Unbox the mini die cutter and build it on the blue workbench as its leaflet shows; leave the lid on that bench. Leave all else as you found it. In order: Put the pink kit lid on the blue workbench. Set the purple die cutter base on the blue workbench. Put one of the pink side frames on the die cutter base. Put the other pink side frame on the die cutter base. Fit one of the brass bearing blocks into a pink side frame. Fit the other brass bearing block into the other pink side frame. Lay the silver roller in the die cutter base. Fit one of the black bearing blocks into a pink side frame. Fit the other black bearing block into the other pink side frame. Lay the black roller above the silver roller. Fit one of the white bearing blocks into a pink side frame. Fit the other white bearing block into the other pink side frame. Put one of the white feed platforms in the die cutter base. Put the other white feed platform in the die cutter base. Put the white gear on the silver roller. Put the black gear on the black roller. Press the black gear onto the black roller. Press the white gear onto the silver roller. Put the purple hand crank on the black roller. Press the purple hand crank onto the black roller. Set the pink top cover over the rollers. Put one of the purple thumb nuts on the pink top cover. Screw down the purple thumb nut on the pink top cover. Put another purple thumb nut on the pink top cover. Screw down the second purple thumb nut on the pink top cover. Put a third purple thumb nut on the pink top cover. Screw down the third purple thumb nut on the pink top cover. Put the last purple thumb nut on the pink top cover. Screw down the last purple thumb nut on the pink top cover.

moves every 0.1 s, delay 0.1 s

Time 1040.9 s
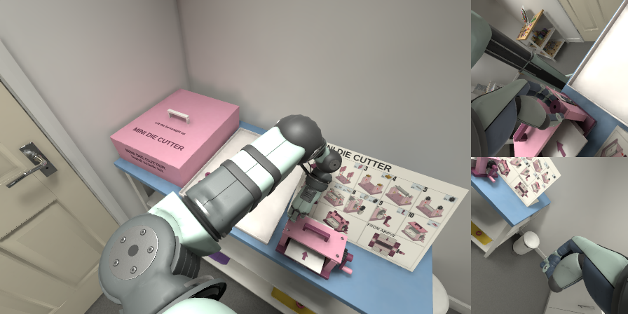C546 R632627194499600499556501583000t518537568i515538604m505537562r491534556e589522184 L552659338501600499563500577025t513479605i520441605m506443605r492465548e530565325 E554546

Li500495500r500501504
Lt500503500i500498500m500496500r500501505
L498500499500496500500r500501505
L498500500500478499500
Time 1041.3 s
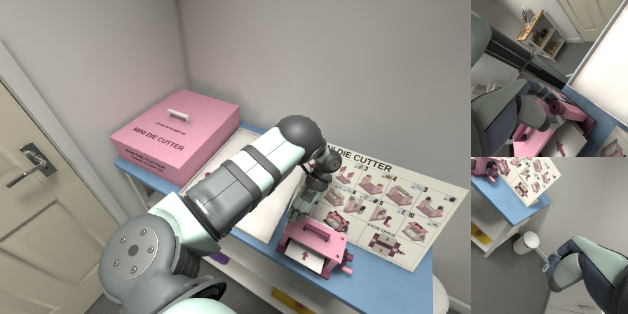C546 R632628194499600499556501583000t518537568i515538604m505537562r491534556e589522184 L552659338501600499562501579034t513484605i520437605m506438605r492466553e530565325 E554546

L497500500500458499500r500500502
L497500501499448499500r500500501
L497500500499446499500t500497500i500501500m500502500r500500501e465483523
L498500499499447500500t500494500i500504500m500505500
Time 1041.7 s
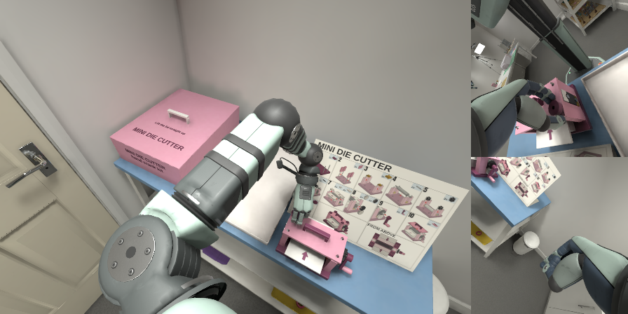C546 R632627194499600499556501583000t518537568i515538604m505537562r491534556e589522183 L552659338501600499496501600034t513484605i520437605m506438605r492466555e518559334 E554546

L499499499499447500500i500504500m500505500
L499499499500447499500t500495500i500504500m500505500
L499500499500451499500t500498500i500504500m500505500
L499500499500467500500t500500499i500504500m500505500
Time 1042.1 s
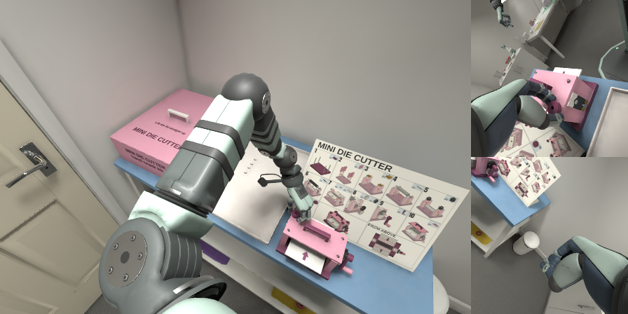C546 R632627194499600499556501583000t518537568i515538604m505537562r491534556e589522184 L552659338501600499428501569023t513478605i520442605m506443606r492466555e505551339 E554546

L500500500500488500500i500504500m500501499
L500500501501517500500t500501500i500504500
L500500501501540500500i500504500m499500499
L500499501501551500500i500501500
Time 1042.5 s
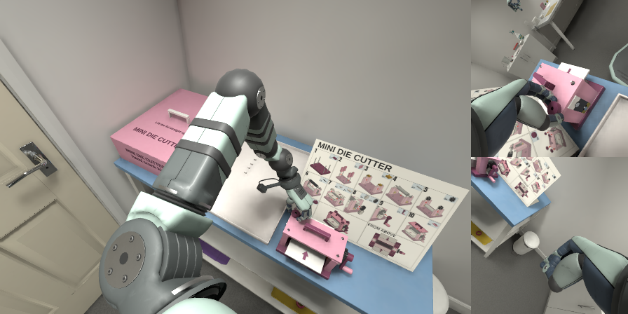C546 R632627194499600499556501583000t518537568i515538604m505537562r491534556e590522184 L553659338501600500440501580023t513480605i520446605m506444605r492466555e508553338 E554546

L499499500500554500500t500495499i499502499m500503499
L498499499500554501500t501490498i499505499m500505499r500500498
L498499499501553501500t501488497i499507498m500505498
L498498500501553500500t500493498i500503498m500501499
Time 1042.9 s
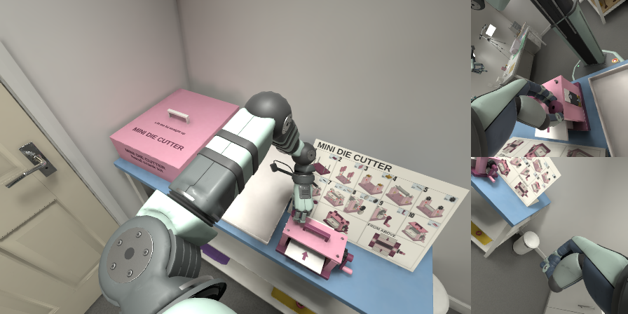C546 R632627194499600499556501583000t518537568i515538604m505537562r491534556e589522183 L552659338501600499516501599020t513478604i520445606m505446605r492466554e521561332 E554546

L499498500500550500500t500501499i500497499m500496500r500500501
L499498499500534501500t500506500i500493500m500492501r500500502
Lt499507501m500493501
L497500500500483499500i500495501
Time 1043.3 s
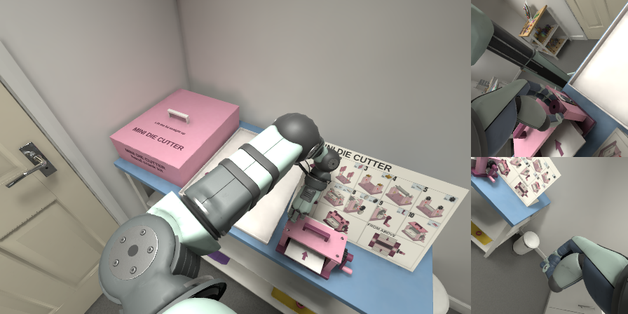C546 R632627194499600499556501583000t518537568i515538604m505537562r491534556e589522184 L552659338500600499561501579030t513482604i520439605m505439605r492466555e529565325 E554546

L497501500500459499500i500498500
L497500501500449499500
L498500500499447499500
L499500499499447499500t500499500e466482519
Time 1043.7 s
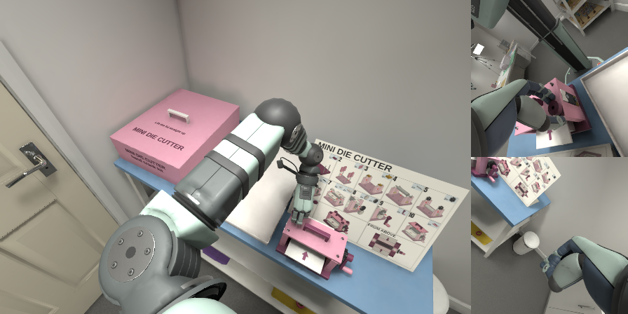C546 R632627194499600499556501583000t518537568i515538604m505537562r491534556e589522183 L552659338501600499497501600035t512485605i520437605m505437605r492466556e518560334 E554546

L499500499499448500500
L499500499499448500500
L501500498500448499500
L500500499500449500500
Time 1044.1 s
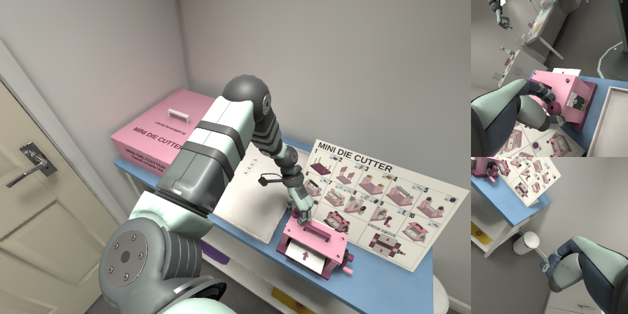C546 R632627194499600499556501583000t518537568i515538604m505537562r491534556e590522183 L553659338501600499428501569034t512484605i520437605m505438605r492466556e505551339 E554546

L499500500500451500500
L499500500500452500500
L499500501500455500500e490494501
L499500501500469499500
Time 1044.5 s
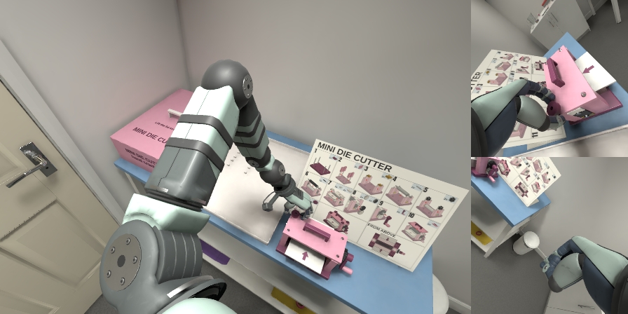C546 R632627194499600499556501583000t518537568i515538604m505537562r491534556e590522184 L552659338500600499400501505034t512484605i520437605m505437605r492466556e498547340 E554546

L499500501501485499500
hold
hold
hold
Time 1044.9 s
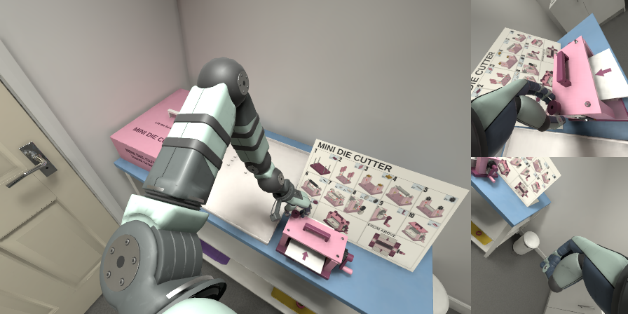C546 R632627194499600499556501583000t518537568i515538604m505537562r491534556e590522184 L552659338501600500400501492034t512484605i520437605m505437605r492466556e497547340 E554546

hold
hold
L499500500
Li500501500
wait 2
L500500501t500495500i500503500m500504500
L501500502t500493500i500505500m500505500
Li500505500m500505500
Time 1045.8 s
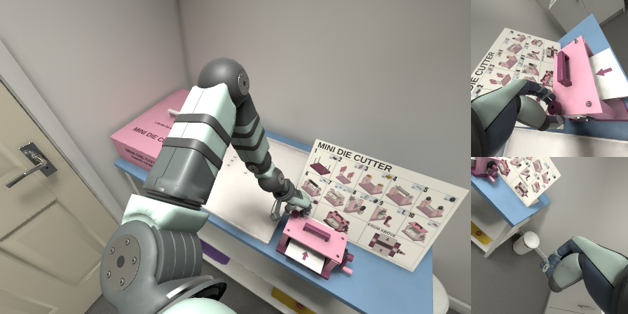C546 R632627194499600499556501583000t518537568i515538604m505537562r491534556e590522184 L553659339501600500400501492028t512480605i520440605m505440605r492466556e498547340 E554546

L499500501500503501500t500494500i500505500m500505500
L499500501500514501500t500499499i500505500m500505500
L500500501500525500500i500505500m500505500
L500500501500531500500m500505500
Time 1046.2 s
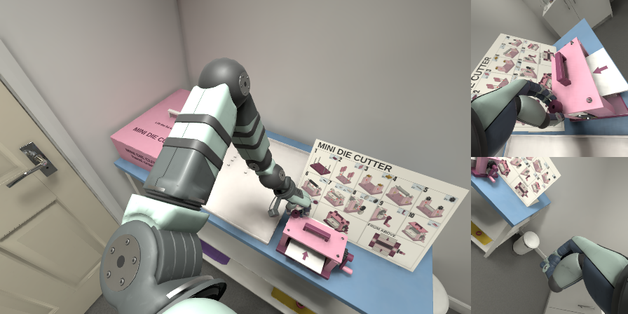C546 R632627194499600499556501583000t518537568i515538604m505537562r491534556e590522184 L553659339501600500401501511023t513480605i520444606m505446606r492466556e498548341 E554546

L499500500500532500500i500500499m500506500
L499500500500532500500i500499500m500506500
L499500499500532500500t500497499i499503499m500502499
L498500499501533500500t501489498i499508499m500503498r500500498
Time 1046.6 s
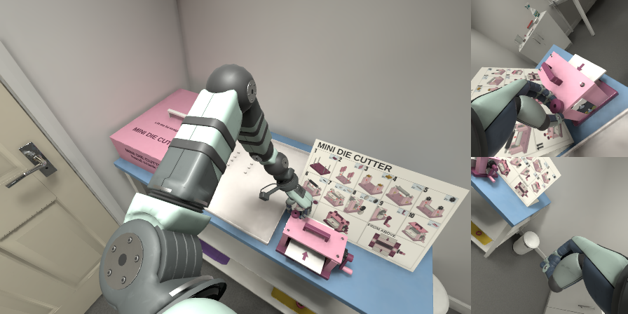C546 R632627194499600499556501583000t518537568i515538604m505537562r491534556e589522183 L553659339501600499417501556020t513479604i520444606m505451606r492466556e502551340 E554546

L498500499501533500500t501482495i498512497m500506496
L498500498500532501500t501481494i499513496m500507496r500500497
L497500498500532501500i499515496m499507497
L496500498500533501500t501484495r500500498
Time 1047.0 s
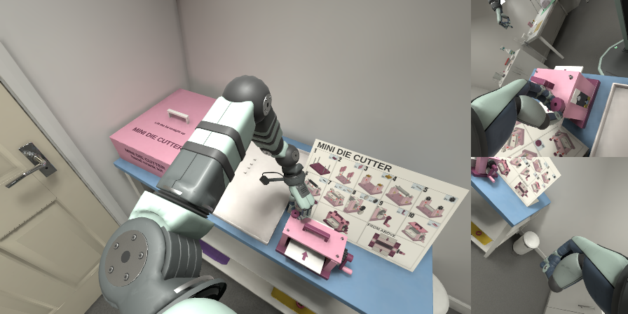C546 R632628194499600499556501583000t518537568i515538604m505537562r491534556e589522183 L554659339502600499453501588013t513475603i520444606m505454603r492466553e509555338 E554546

L496500498500532501500i499514496m500504498r500500498
L495500499501532501500m500502499r500500498
L495500500501533501500m500501500r500500498
L495500500500533501500
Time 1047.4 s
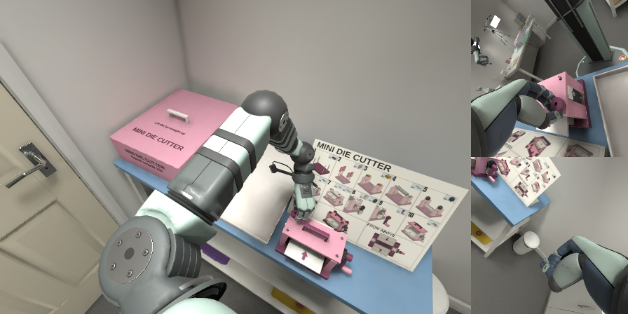C546 R632628194499600499556501583000t518537568i515538604m505537562r491534556e588522184 L554659338501600499499501600013t514474604i520443606m505456603r492466550e517561334 E554546

L495499501500530501500r500500498
L495499501501519500500t499484495i497518494m501500500r500499498
L495500501501507500500
hold
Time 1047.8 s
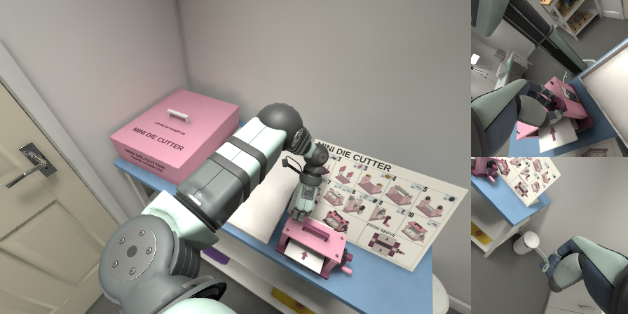C546 R632628194499600499556501583000t518537568i515538604m505537562r491534556e588522184 L553659338502600499529501596012t515474604i520443606m505456603r492465548e522564331 E554546

Lt497485495i498517495m500499501r500499499
L497500500500500500500
Li497518494
hold
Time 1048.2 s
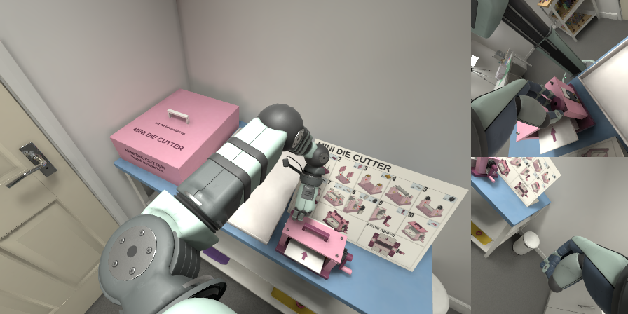C546 R632627194499600499556501583000t518537568i515538604m505537562r491534556e589522184 L554659338502600499529501596012t515474604i521443606m505456604r492464547e523564331 E554546

hold
Lt496484495m501498501
L498499500500500500500
hold
hold
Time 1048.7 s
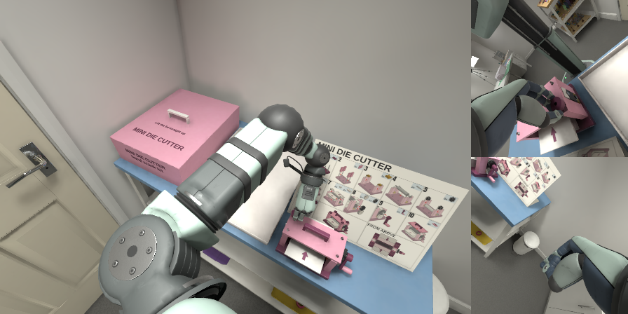C546 R632628194499600499556501583000t518537568i515538604m505537562r491534556e589522184 L554659338502600498530501595012t514474604i520443606m505456604r492464547e523564331 E554546

hold
L496500501500497500500t497490497i499511497
L495500502501495501500t500498500i500502500m500499500
L495500502501495501500t500501500i500499500
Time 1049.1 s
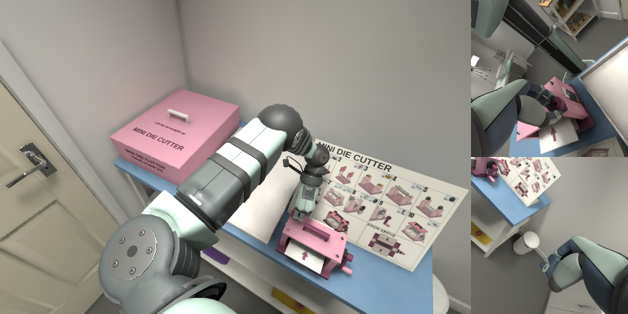C546 R632628194499600499556501583000t518537568i515538604m505537562r491534556e589522184 L554659338502600499527501596013t514475604i520442606m505456604r492464547e522564331 E554546

L495500502500495500500
L495500502500494500500t500501500i499500500m500499500
L495500502500490500500t500501500i499499500m500498500
L494500501500473500500t500504500i499497499m500495500
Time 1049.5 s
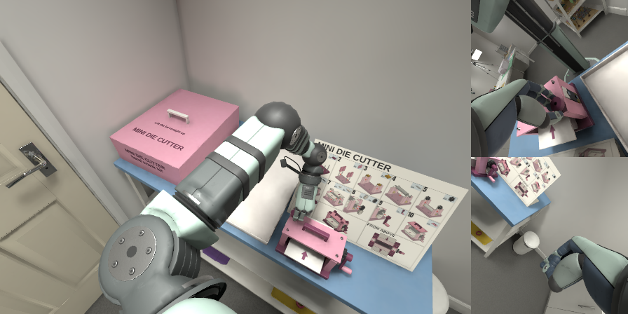C546 R632628194499600499556501583000t518537568i515538604m505537562r491534556e589522184 L553659338502600499519501598016t514476604i520440607m505454604r492464547e521563333 E554546

L494501501500455500500t500507500i500494499m501486501r500501503
L494501501499446500500t499508500i500493499m501480501r500501504
L495500500499445500500t499505500i501495499m501480500r500501505
L498500499499446500500m501489500r500501505
